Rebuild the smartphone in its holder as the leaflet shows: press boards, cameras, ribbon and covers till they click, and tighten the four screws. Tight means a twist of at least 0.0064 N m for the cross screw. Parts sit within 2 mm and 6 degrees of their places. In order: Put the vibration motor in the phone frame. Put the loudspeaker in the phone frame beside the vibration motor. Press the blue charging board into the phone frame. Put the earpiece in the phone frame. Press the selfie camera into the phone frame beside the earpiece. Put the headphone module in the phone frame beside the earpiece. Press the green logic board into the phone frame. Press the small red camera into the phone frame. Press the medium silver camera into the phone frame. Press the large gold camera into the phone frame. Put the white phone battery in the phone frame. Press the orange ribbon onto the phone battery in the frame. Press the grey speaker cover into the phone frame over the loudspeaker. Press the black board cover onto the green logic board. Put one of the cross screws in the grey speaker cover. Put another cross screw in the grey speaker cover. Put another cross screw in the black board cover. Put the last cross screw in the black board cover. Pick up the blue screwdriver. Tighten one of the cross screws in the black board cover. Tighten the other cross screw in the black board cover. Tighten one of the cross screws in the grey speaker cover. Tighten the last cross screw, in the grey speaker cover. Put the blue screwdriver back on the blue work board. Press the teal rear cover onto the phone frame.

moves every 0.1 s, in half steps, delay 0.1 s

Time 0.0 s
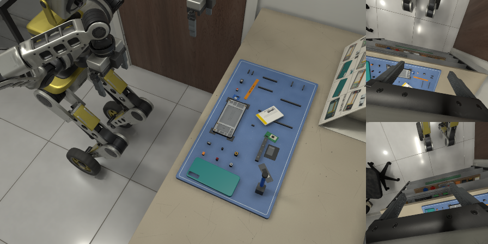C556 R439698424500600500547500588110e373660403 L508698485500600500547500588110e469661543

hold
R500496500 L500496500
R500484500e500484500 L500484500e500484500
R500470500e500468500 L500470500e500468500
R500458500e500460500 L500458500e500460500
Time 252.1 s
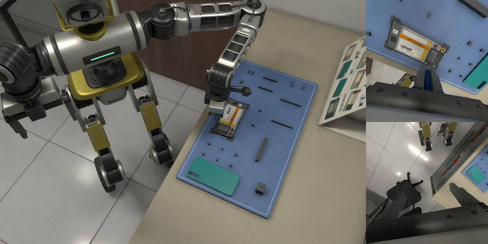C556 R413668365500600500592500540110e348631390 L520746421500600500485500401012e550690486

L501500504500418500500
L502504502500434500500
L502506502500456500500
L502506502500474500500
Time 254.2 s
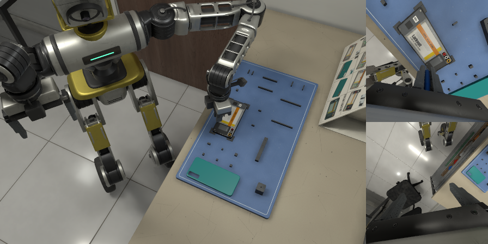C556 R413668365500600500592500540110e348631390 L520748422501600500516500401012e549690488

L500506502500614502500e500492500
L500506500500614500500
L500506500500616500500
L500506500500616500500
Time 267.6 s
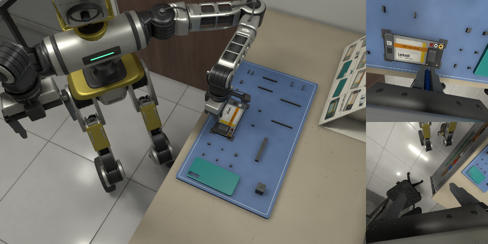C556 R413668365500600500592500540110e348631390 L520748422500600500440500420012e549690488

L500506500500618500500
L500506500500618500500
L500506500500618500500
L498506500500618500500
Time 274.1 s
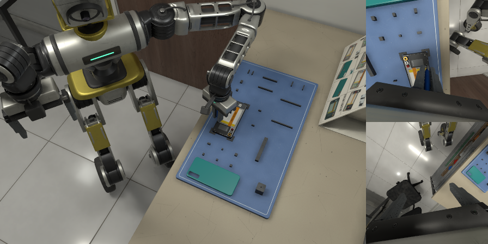C556 R413668365500600500592500540110e348631390 L520748422500600500442500582012e549690488

L500504500500616500500
L500504500500616500500
L500506500500618500500
L500506500502618500500
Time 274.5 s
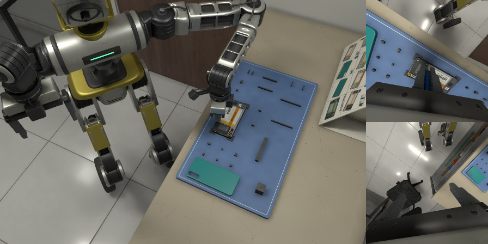C556 R413668365500600500592500540110e348631390 L520748422500600500526500596012e549690488

L500504500502616500500
L500504500500616502500
L500506502500618502500e500494500
L500506502500608500500
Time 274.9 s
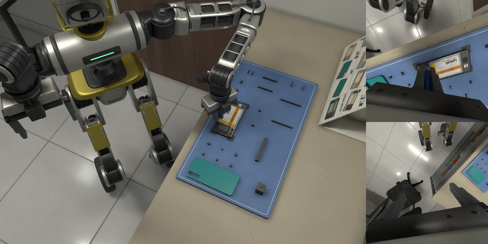C556 R413668365500600500592500540110e348631390 L520748422500600500592500540012e549690488

L500504500500566500500
hold
L500506500500504500500
hold
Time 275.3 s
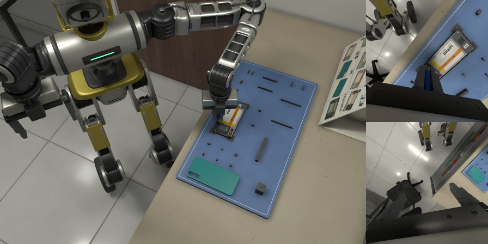C556 R413668365500600500592500540110e348631390 L520748422500600500600500500012e549689488

hold
L500500500
L500494500502490500500
L500494500500450500500
L500498500500406500500
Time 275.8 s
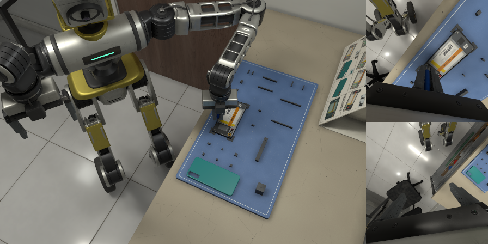C556 R413668365500600500592500540110e348631390 L520747422500600500600500503012e549689488

L500500500500388500500
L500498498500386500500
L500500500500384500500
L500500500500384500500
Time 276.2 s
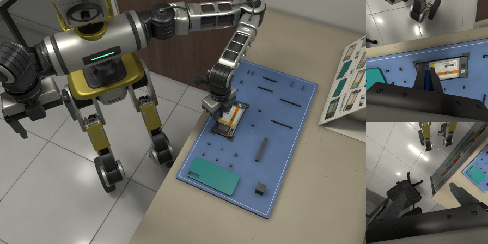C556 R413668365500600500592500540110e348631390 L520747422500600500569500573012e549690488

L500500500500386500500e500496498
L500500500500386500500
L500500500500384500500
L500500500500384500500
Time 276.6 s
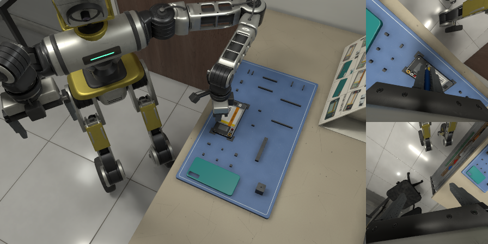C556 R413668365500600500592500540110e348631390 L520747422500600500487500599012e549689488

L500500500500384500500
L500500500500384500500
L500500500500386500500
L500500500500386500500e502494500
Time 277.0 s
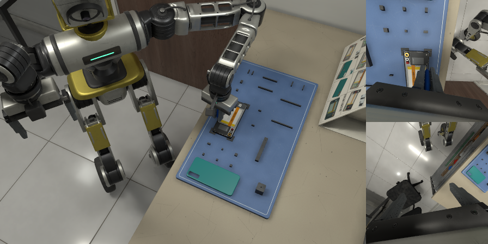C556 R413668365500600500592500540110e348631390 L520747422500600500415500552012e549690488

L500500500500384500500
L500498500500384500500
L500500500500384500500
L500502500500392500500
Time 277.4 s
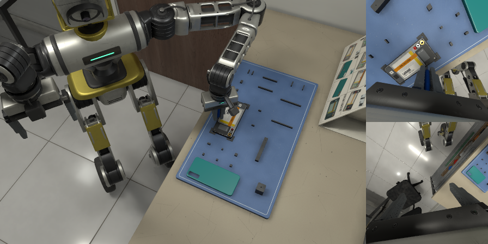C556 R413668365500600500592500540110e348631390 L520747422500600500406500467012e549689488

L500506500500434500500
L500512502500486500500
L500510502500546500500
L500508502502594500500
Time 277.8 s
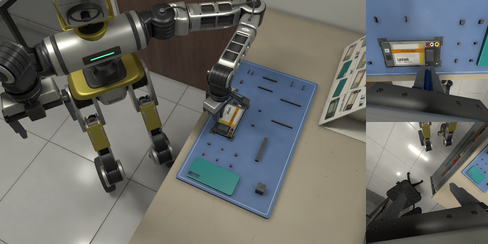C556 R413668365500600500592500540110e348631390 L520748422500600499433500426012e549690488

L500508500502614500500
L500508500500618500500
L500508502500618500500e500494498
L500508502502618500500
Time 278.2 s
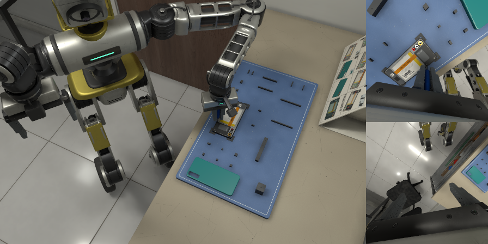C556 R413668365500600500592500540110e348631390 L520748422500600499400500495012e549690488

L500508502502618500500
L500508502500618500500
L500508502500618500500
L500508500502616500500
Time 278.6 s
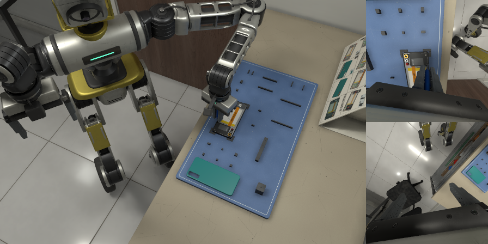C556 R413668365500600500592500540110e348631390 L520748422500600500433501574012e549689488

L500508500502616500500
L500508500500618500500
L500508502500618500500
L500508502502616500500
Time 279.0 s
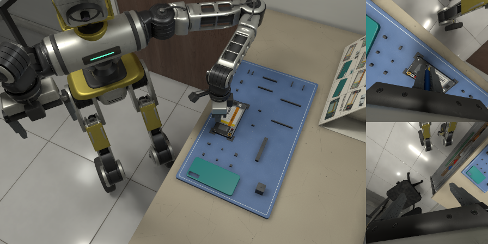C556 R413668365500600500592500540110e348631390 L520748422500600499515500599012e549690488

L502508502502616500500e501494496
L502508500502618500500
L502508500500616500500
L500508502500608500500
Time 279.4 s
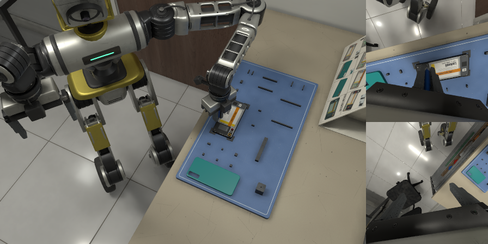C556 R413668365500600500592500540110e348631390 L520748422500600500587500550012e549689488

L500508502502568500500
L500508500502524500500
hold
hold
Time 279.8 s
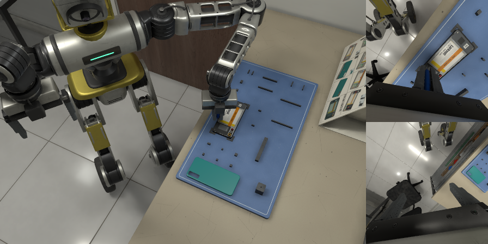C556 R413668365500600500592500540110e348631390 L520748422500600500600500500012e549689488

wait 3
L500500500
L502494500
L502490500
L500490500
L500492500
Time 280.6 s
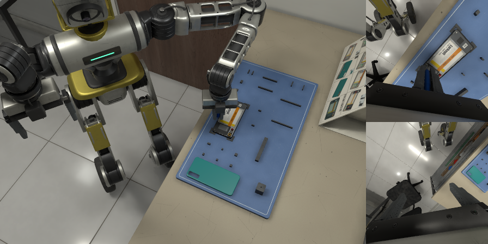C556 R413668365500600500592500540110e348631390 L520747422500600500600500500012e549689488

L500494500500496500500
L502496502500478500500
L503498507500454500500
L506500511500432500500
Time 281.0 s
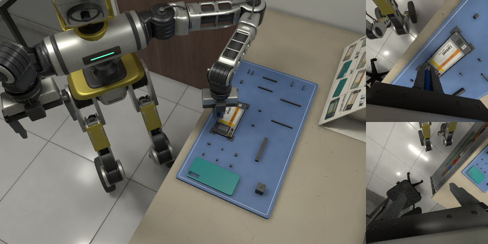C556 R413668365500600500592500540110e348631390 L521746422500600500600500508012e549689488

L508500514500416500500
L508500514500408500500
L506502513500406500500
L508500514500406500500
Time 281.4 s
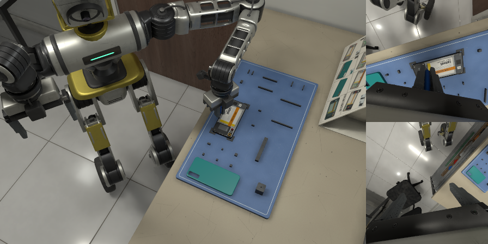C556 R413668365500600500592500540110e348631390 L522746425500600500578500563012e549688492

L507500516500406500500
L507500516500408500500
L508500514500408500500
L508500514500406500500
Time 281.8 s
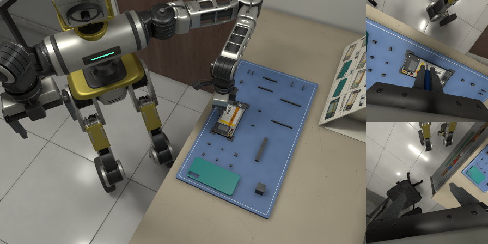C556 R413668365500600500592500540110e348631390 L524746428500600500517500599012e548688496

L507500516500406500500
L507500516500406500500
L508500514500408500500
L508500514500408500500
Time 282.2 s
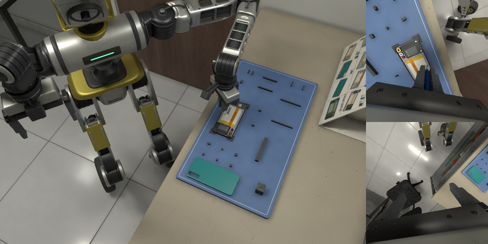C556 R413668365500600500592500540110e348631390 L525746431500600500447500585012e546687500

L507500516500406500500
L507500516500406500500
L508500514500408500500
L508500514500408500500
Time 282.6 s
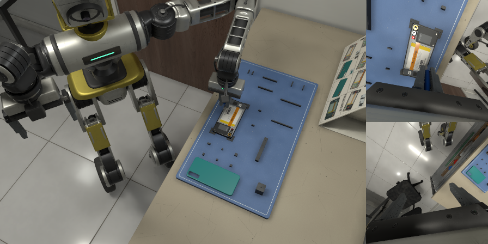C556 R413668365500600500592500540110e348631390 L527746435500600500404500529012e545686504

Re500500500 L508500514500406500500e493502517
L508500514500406500500
L508500514500406498500
L507500516502406500500
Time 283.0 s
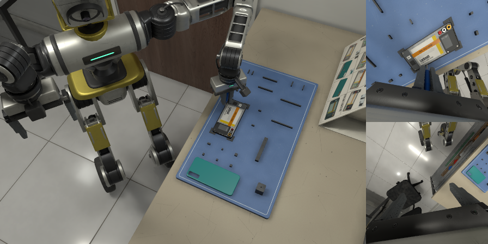C556 R413668365500600500592500540110e348631390 L529746438500600500409500459012e543685508

L507500516500408500500
L508500514500408500500
L507500516500406500500
L507500516500406500500e491502517
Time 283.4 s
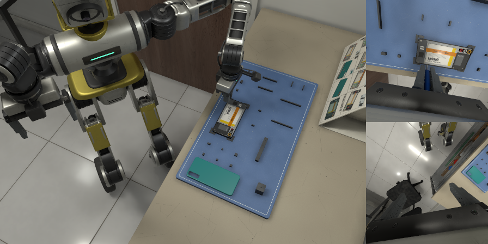C556 R413668365500600500592500540110e348631390 L530746441500600500459500409012e541684512

L508500514500408500500e491504517
L508500514500408500500e491500515
L507500516502408500500e491498515
L506500513500420500500
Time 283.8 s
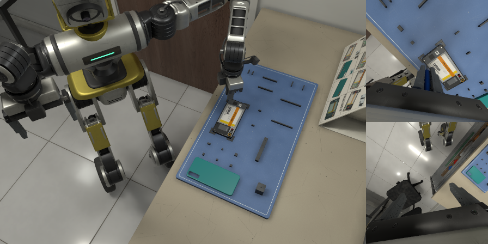C556 R413668365500600500592500540110e348631390 L532746444500600500529500404012e539684516

L504502509500436500500
L503504507500456500500
L501506504500474500500
L502504502500486500500
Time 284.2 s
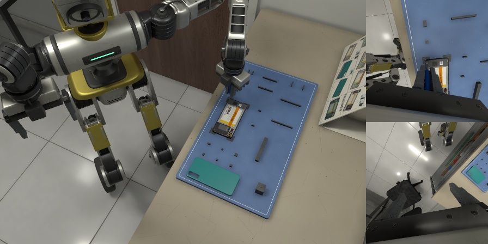C556 R413668365500600500592500540110e348631390 L533746447500600500571500430012e537683518

hold
hold
hold
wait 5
L498504500
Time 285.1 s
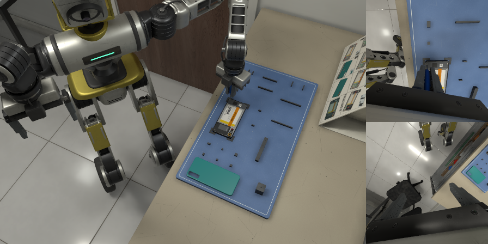C556 R413668365500600500592500540110e348631390 L533747447500600500576500434012e537683519

L498506500
L500508500
L500508500500506500500
L500506502500546500500
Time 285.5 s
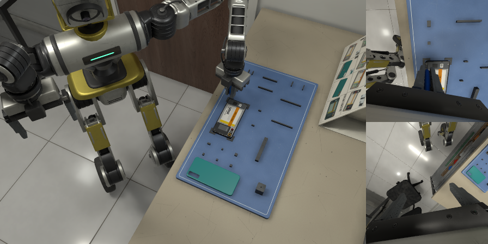C556 R413668365500600500592500540110e348631390 L533748447500600500575500434012e537683518

L500506500500590500500
L500506500502610500500e503502496
L500506500502614500500
L500506500500614500500
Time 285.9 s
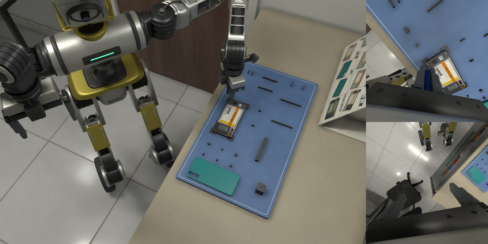C556 R413668365500600500592500540110e348631390 L533748447500600500518500402012e537683518

L500506500500614500500
L500506500500614500500e502506502
L500506500500614502500
L500506500500614502500
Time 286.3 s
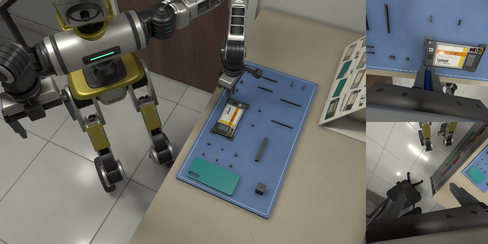C556 R413668365500600500592500540110e348630390 L533748447500600500437500423012e537683518

L498506500500614500500
L498506500500614500500
L498506500500614502500e500502500
L498506500500614502500
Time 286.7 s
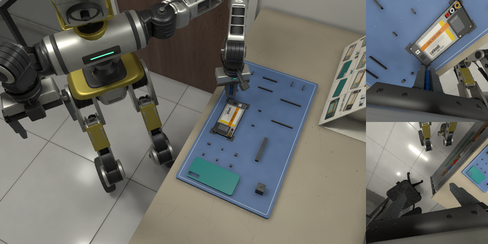C556 R413668365500600500592500540110e348630390 L533748447501600500400501498012e537682518

L498506500500614502500
L498506500500614502500
L498506500500614500500e500502498
L498506500500612500500
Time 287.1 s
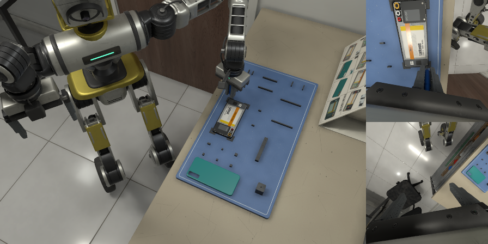C556 R413668365500600500592500540110e348631390 L533748447500600500434500575012e537682518

L500506500500612502500
L500506500500614502500
L498506500500614502500e500502498
L498506500500614500500
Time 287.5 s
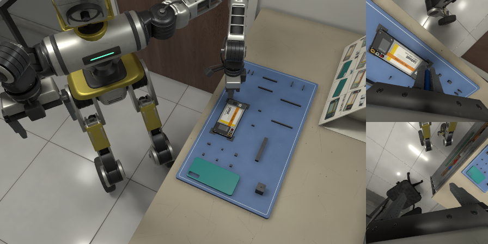C556 R413668365500600500592500540110e348631390 L533748447500600500515500599012e537682518

L498506500500614500500
L500506500502614502500
L500506500502606502500e502504500
L500506500500564500500
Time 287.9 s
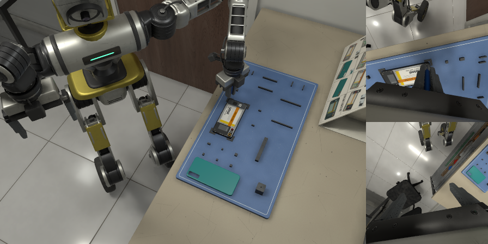C556 R413668365500600500592500540110e348631390 L533748447500600500585500553012e537682518

L498506500500522500500
hold
hold
L500500500
L500496498500492502500
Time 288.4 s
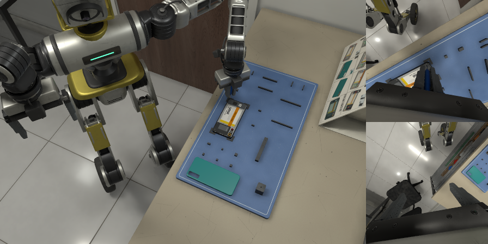C556 R413668365500600500592500540110e348631390 L533748447501600500593499536012e537683518

L500496498500450502500
L500498498500408500500
L500500500500390500500
L500500500500386500500e499504504
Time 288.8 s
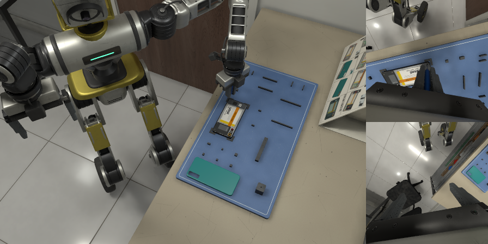C556 R413668365500600500592500540110e348631390 L533747447500600500574500567012e538682518

L500500500500384500500
L500500500500384500500
L500500500500386500500
L500500500500386498500
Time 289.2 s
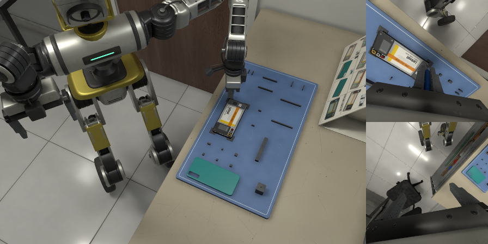C556 R413668365500600500592500540110e348631390 L533747447499600500495500600012e537682518

L500500500500384500500e500506500
L500500498500384500500
L500500500500386500500
L500500500500386500500
